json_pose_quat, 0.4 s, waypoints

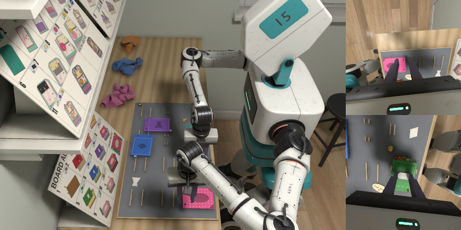R 322 74 848, 0 -1 -100, -100 -2 0, 39. L 377 305 922, 1 0 -100, 100 9 0, 33. Base. Camera 417 828 1863, 1 -70 -71, -100 -2 1
{"right": {"position": [0.322, 0.074, 0.848], "rotation": [0.001, 0.713, -0.701, 0.003], "gripper": 0.039}, "left": {"position": [0.377, 0.305, 0.922], "rotation": [0.003, 0.674, 0.739, 0.001], "gripper": 0.033}, "base": [0.000, 0.000, 0.000]}

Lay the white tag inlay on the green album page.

{"right": {"position": [0.322, 0.073, 0.847], "rotation": [0.000, 0.715, -0.699, 0.001], "gripper": 0.054}}
